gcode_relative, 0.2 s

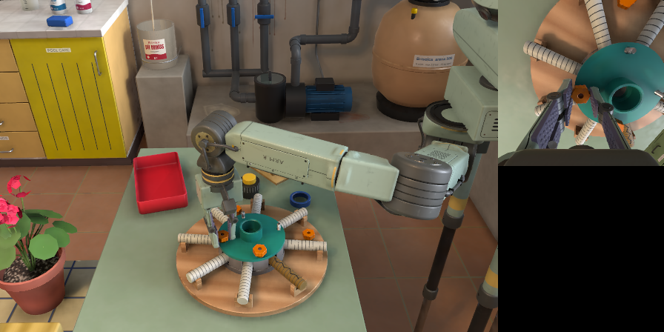R 732 177 89, 0 0 -100, -94 -35 0, 26. Base. Camera 626 929 775, 5 -83 -56, -100 -4 -2

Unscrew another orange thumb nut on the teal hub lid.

G91 G1 X-0.3 Y-0.2 Z0.1 A0.0 B0.0 C24.0 S41.6
